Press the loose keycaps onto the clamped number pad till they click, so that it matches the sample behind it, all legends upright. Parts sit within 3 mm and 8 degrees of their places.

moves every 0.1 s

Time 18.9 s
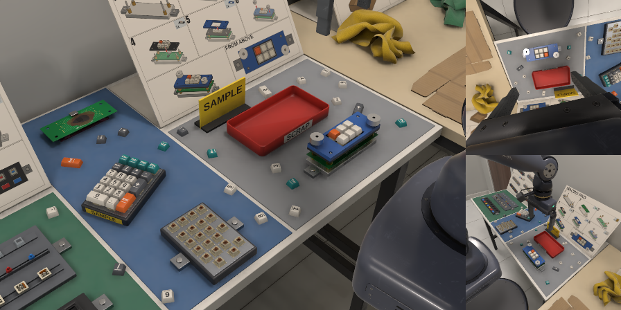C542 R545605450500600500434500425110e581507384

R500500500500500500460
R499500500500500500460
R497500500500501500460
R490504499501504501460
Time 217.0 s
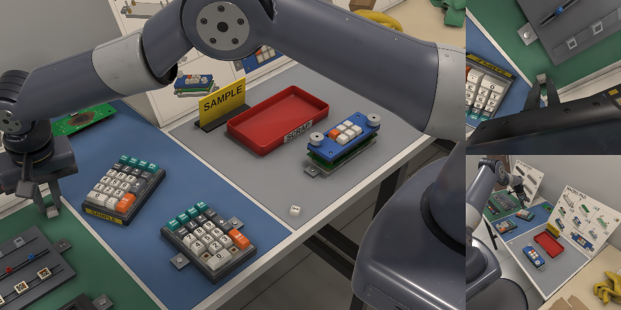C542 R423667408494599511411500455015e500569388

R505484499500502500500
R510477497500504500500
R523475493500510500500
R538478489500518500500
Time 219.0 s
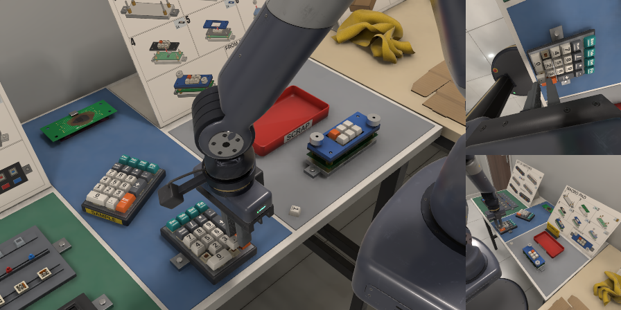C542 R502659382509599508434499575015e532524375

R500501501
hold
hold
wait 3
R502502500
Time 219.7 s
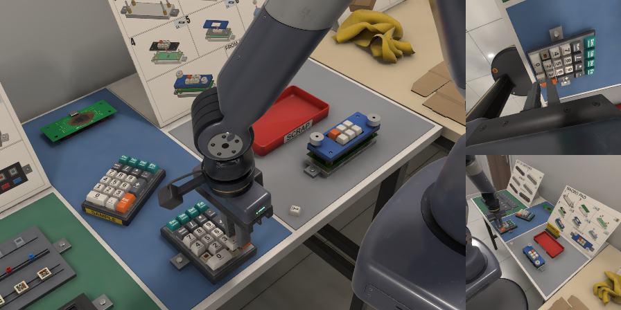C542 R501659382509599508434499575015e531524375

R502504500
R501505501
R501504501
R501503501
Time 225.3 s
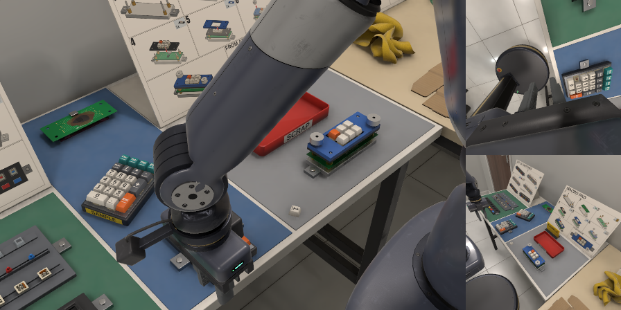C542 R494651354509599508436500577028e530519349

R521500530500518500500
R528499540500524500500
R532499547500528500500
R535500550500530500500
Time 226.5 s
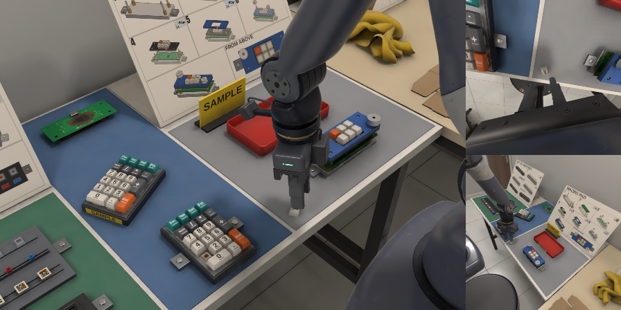C542 R528661403511599495534501594028e540523387

R502507502
hold
R501501500
hold
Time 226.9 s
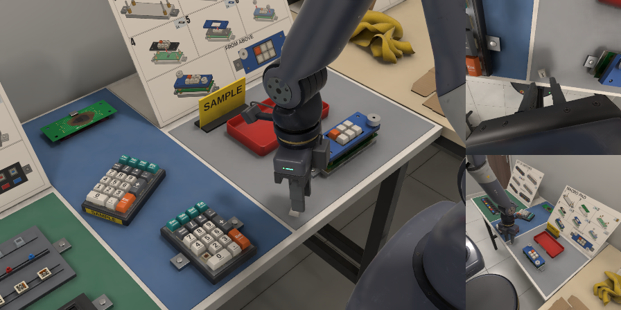C542 R528663404511599496535500594028e539524388

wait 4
R500500499
hold
hold
hold
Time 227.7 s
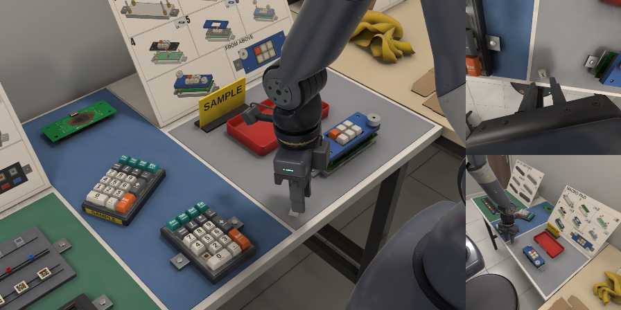C542 R528663404511599496535500594028e538524388

R501504501500500500497
R501509501
R501512501500500500497
R501511500
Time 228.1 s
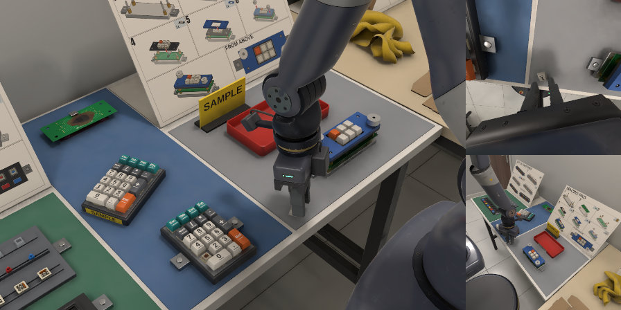C542 R528667404512599496535500594022e536527391

R500508500500500500497
R500504500
R501501500500500500497
R501500500
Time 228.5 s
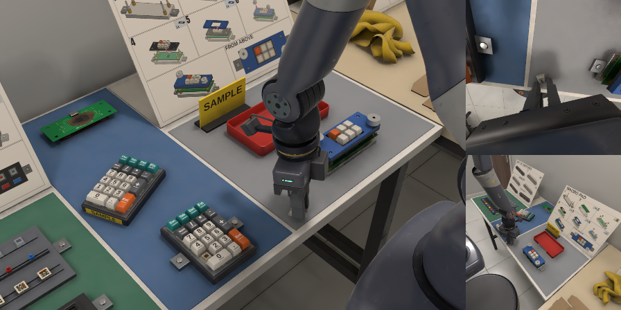C542 R528669404512599496535500594016e535529392

R501500500500500501497
hold
hold
R500497500500500500496
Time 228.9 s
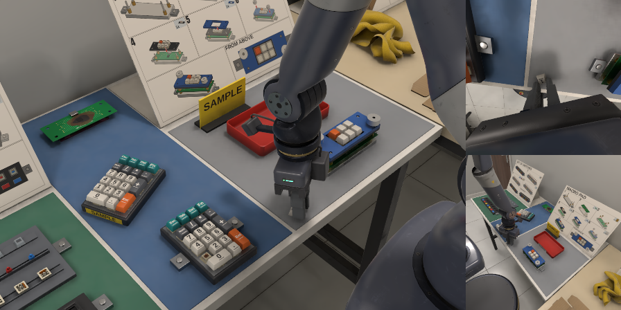C542 R528669404511599495535500594015e535529393

R500494500
R500486499500498500500
R499479498500495500505
R495476496500487500500
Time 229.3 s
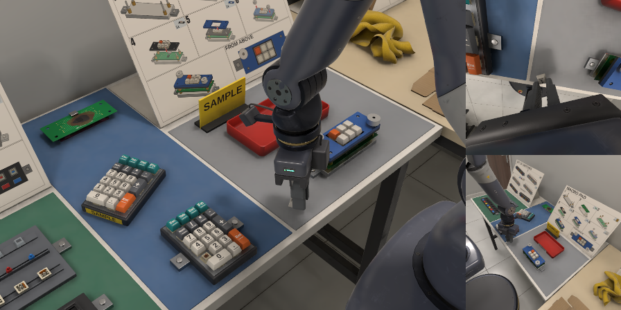C542 R528662404511599496530500595014e538524388

R491479494500479499500
R486485492500469500500
R482493490500463500500
R481497489500460500500
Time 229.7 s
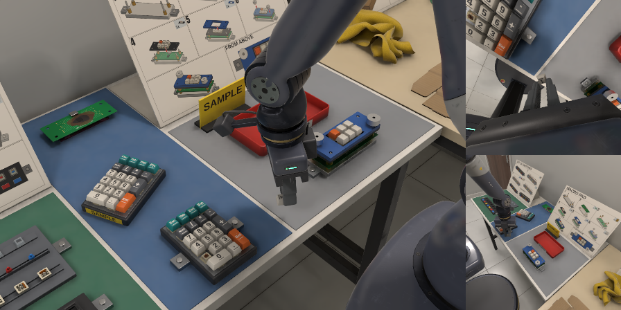C542 R521656400512599503481500598014e539520380

R480499488500458500500
R480500488499459500500
R479500488499459500500
R478500488499458501500
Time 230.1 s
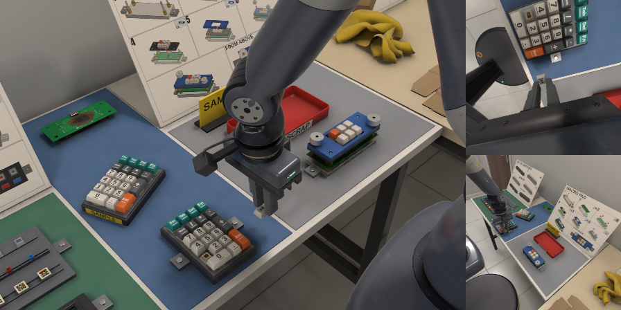C542 R512656394509599509427500568014e535520374

R478500487499459501500
R478500487500459501500
R478500486500459500500
R478500486499459500500
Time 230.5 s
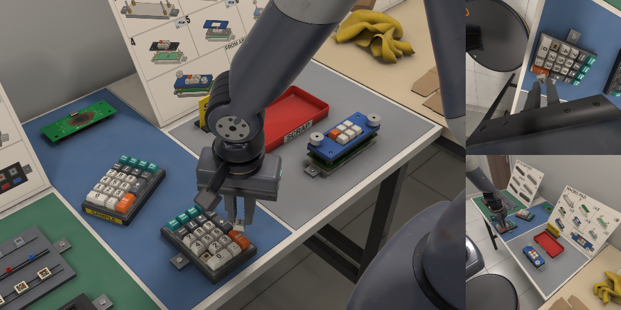C542 R501656388502599512401500512014e531521369

R477499485499458500500
R478499485500459500500
R480500485500461501500
R483500488499467501500
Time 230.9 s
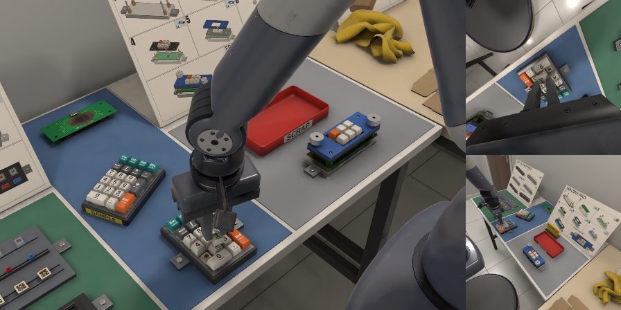C542 R492656382494599511412500453014e529522365

R487499490499474500500
R492499493500482500500
R496500496500489500500
R498500499
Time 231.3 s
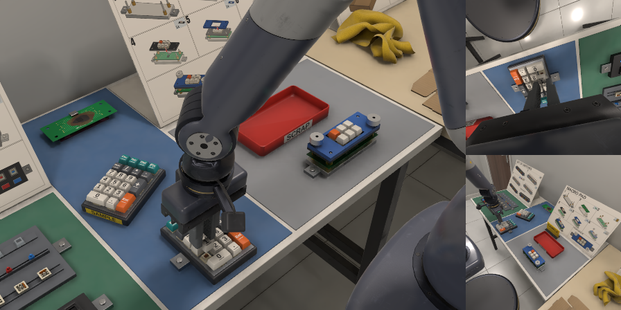C542 R488656379492599509425500434014e527522364

R500500500500499500500
hold
hold
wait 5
R500501500
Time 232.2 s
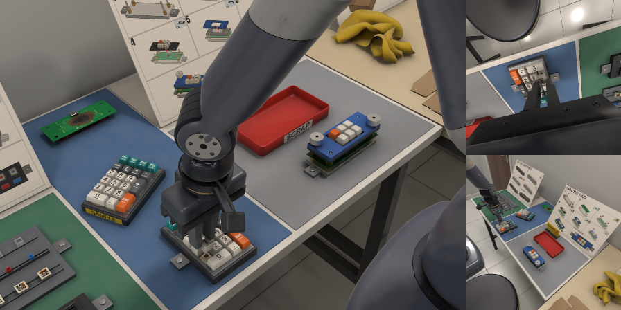C542 R488657379492599509425500434014e527522364

R500503501
R501506501
R501506501
R501506501
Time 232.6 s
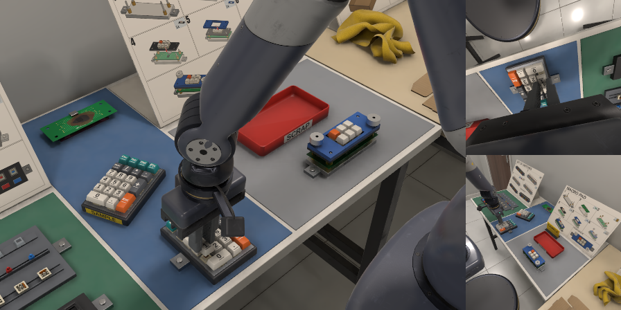C542 R488659380492599509425500434014e525524364

R501505500
R501505500
R500504500
R500503500
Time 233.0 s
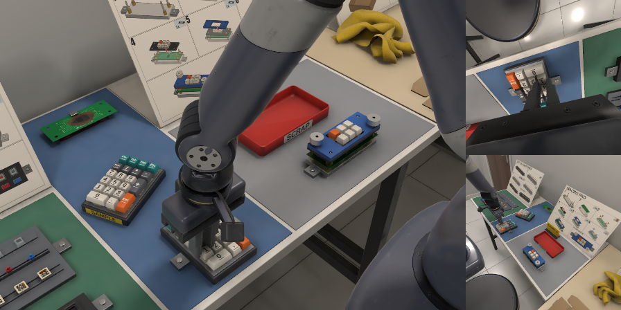C542 R488661380492599509425500434014e523525365

R501502500
hold
hold
R501500500500500500510
hold
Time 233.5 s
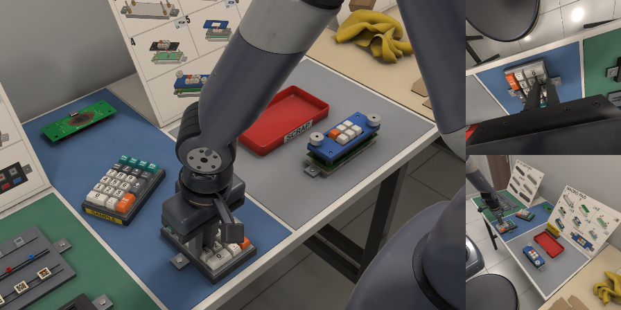C542 R488662379492599510425500434015e523525365

hold
hold
R502498501498501499500
R501495501495501498500
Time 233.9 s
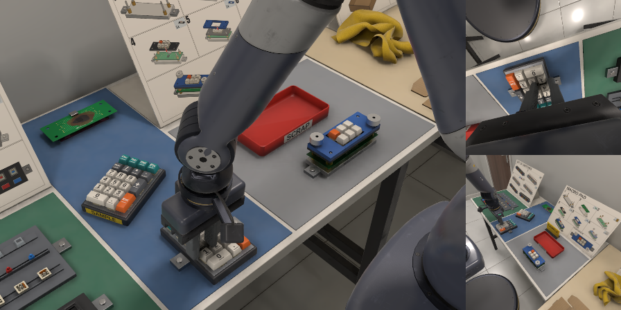C542 R488661379493599508425500434024e523525365

R500493500495500498500
R500496499497499499500
hold
hold
